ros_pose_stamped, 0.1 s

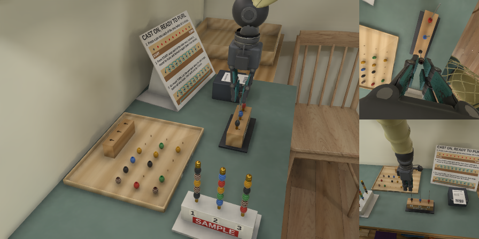R 627 -267 995, 0 0 -100, -100 -9 0, 15. Base. Camera 454 513 1443, 35 -75 -57, -91 -42 0
pose: {position: {x: 0.6268, y: -0.2673, z: 0.9946}, orientation: {x: 0.739, y: -0.674, z: 0.002, w: 0.001}}
gripper: {position: 0.0148}
base: {forward: 0.0000, left: 0.0000, turn_left: 0.000}

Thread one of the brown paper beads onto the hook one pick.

pose: {position: {x: 0.6266, y: -0.2669, z: 0.9903}, orientation: {x: 0.738, y: -0.674, z: 0.002, w: 0.001}}
gripper: {position: 0.0093}
